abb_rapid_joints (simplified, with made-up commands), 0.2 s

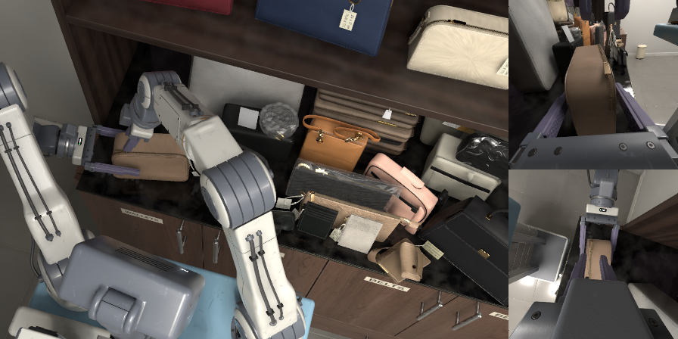R joints -45 19 101 20 47 -70, 571 190 186, -1 35 -94, 98 21 7, 24. L joints 43 51 121 58 81 7, 592 194 72, 21 -95 -22, -98 -21 0, 75. Torso joints 752. Camera 47 -144 1319, 43 5 -90, 26 -96 7
T_ROB_R: MoveAbsJ [-44.7,19.4,100.8,20.3,47.2,-70.2], v10, fine, tool0;
T_ROB_R: g_MoveTo 24.0;
T_ROB_L: MoveAbsJ [42.6,51.3,120.5,58.3,81.4,7.1], v10, fine, tool0;
T_ROB_L: g_MoveTo 75.4;
Set_torso [751.8];

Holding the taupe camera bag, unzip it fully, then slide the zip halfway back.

T_ROB_R: MoveAbsJ [-45.9,21.0,100.6,20.5,45.5,-69.6], v60, fine, tool0;
T_ROB_L: MoveAbsJ [42.6,51.3,120.5,58.4,81.4,7.0], v10, fine, tool0;
